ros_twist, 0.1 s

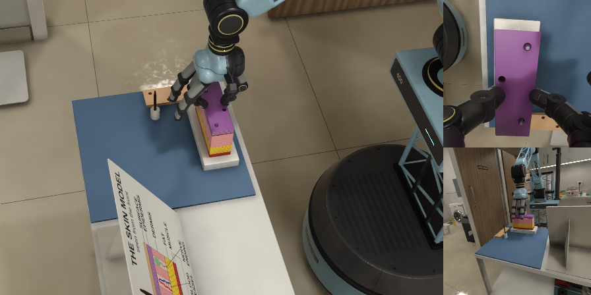R 703 1 977, 2 0 -100, 100 2 2, 29, tips 0 -27 176, 30 95 177, 0 25 178, -30 95 176. Camera 1026 1064 2237, -19 -58 -79, -97 22 7

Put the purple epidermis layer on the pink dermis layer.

twist: {linear: {x: -0.001, y: 0.006, z: -0.001}, angular: {x: 0.00, y: 0.00, z: 0.00}}
gripper: {position: 0.015}
thumb: {thumb_x: 0.000, thumb_y: 0.000, thumb_z: 0.000}
index: {index_x: 0.000, index_y: 0.000, index_z: 0.000}
middle: {middle_x: 0.000, middle_y: 0.000, middle_z: 0.000}
ring: {ring_x: 0.000, ring_y: 0.000, ring_z: 0.000}
